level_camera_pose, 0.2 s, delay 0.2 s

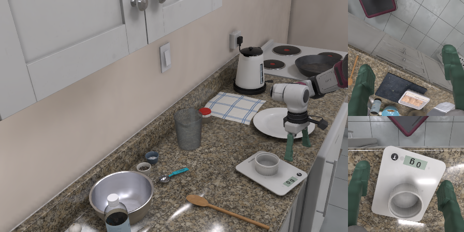R 387 753 1008, 9 99 -10, -74 0 -67, 100. L 444 448 457, 0 100 0, 20 0 -98, 100. Camera 1803, -3 50 86, 100 6 0
R597688502509599490426500433100 L611612364500600500520500402100

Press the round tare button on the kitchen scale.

done
